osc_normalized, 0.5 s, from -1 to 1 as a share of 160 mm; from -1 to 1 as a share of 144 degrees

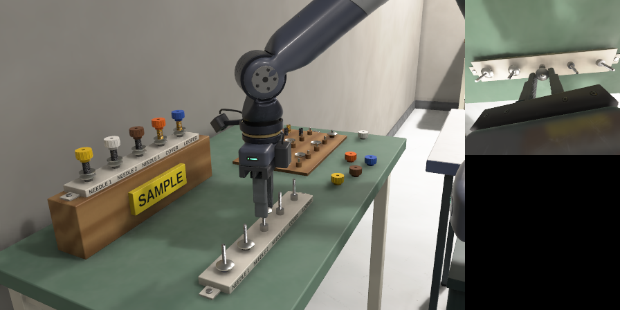R 445 321 62, 0 0 -100, 21 -98 0, 26. Base. Camera 123 930 410, 50 -80 -35, -86 -51 -5

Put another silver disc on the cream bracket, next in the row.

[-0.001, 0.002, -0.180, 0.000, 0.000, 0.000, 0.68, 0.000, 0.000, 0.000]
